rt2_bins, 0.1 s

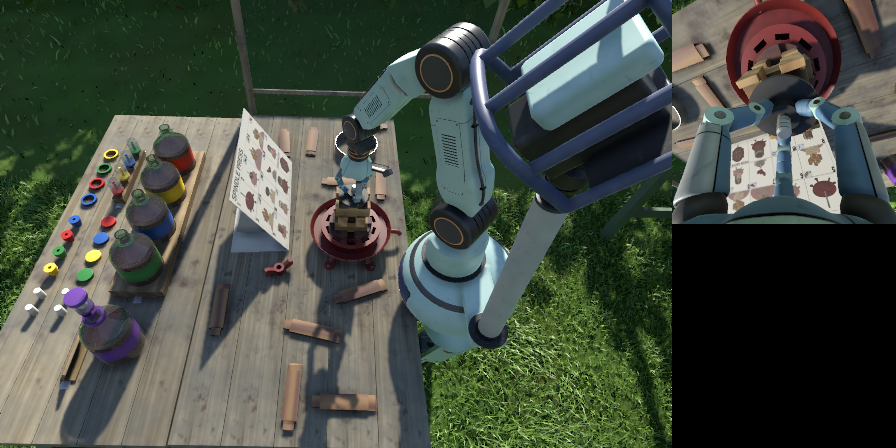R 228 -222 236, 1 0 -100, 76 65 1, 29, tips 0 -22 145, 20 12 145, -20 12 145. Base. Camera 290 618 1165, -1 -61 -79, -100 -2 3

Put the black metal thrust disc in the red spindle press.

0 128 128 128 128 128 128 229 128 128 128 128 128 128 128 128 128 128 128 128
